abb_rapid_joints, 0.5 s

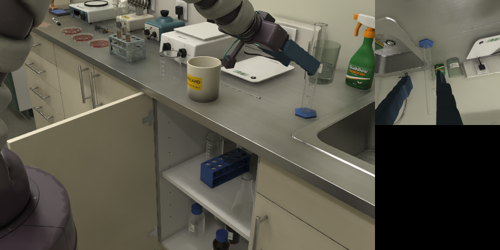R joints 50 12 -14 24 5 -3 23, 601 -529 1072, 53 -63 -57, 76 65 0, 70. Torso joints 210. Camera -381 -342 1402, 88 7 -48, 8 -100 1
MoveAbsJ [50.2,12.3,-13.7,24.0,4.6,-2.7,22.7], vmax, fine, tool0;
g_MoveTo 69.7;
Set_torso [210.4];

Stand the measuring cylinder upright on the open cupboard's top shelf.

MoveAbsJ [52.8,13.5,-14.9,22.7,5.2,-2.5,22.8], vmax, fine, tool0;
